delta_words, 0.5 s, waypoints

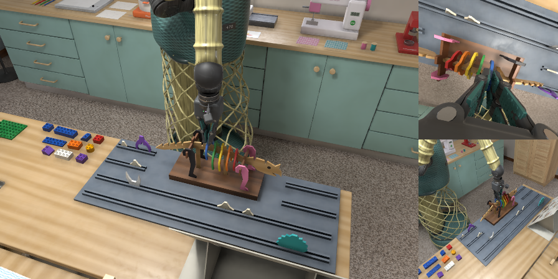R -5 740 869, 0 100 0, -95 0 32, 6. Base. Camera 935, 0 66 75, 100 1 0

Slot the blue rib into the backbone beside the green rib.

R down 11 tipaway 0 close 6 B500500500
